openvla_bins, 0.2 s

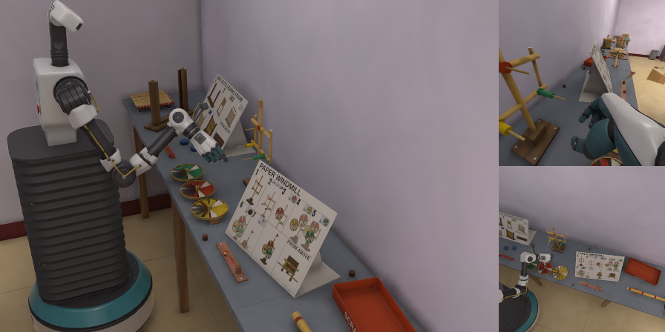R -102 -32 2132, 55 63 55, 44 34 -83, 16, tips 15 25 125, 15 69 125, 6 43 74, -10 40 67, -21 39 59. Base. Camera 1917, 1 -88 -47

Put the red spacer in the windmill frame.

126 149 99 103 103 139 41 128 128 128 128 128 128 128 128 128 128 128 128 128 128 128 128 128 128
